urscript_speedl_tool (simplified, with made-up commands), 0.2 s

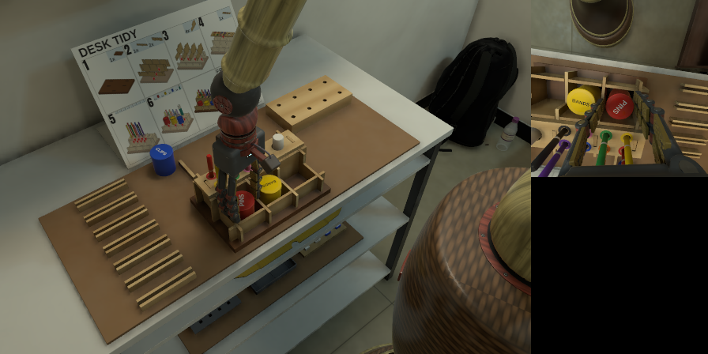R -54 740 613, 0 100 0, -67 0 -75, 60. Base. Camera 1604, -1 74 68, 100 1 0

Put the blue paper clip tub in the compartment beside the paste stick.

speedl(in_tool([-0.005, 0.001, -0.056, 0.00, 0.00, 0.00]), a=5)
rq_move(139)
set_base([0.000, 0.000, 0.00])
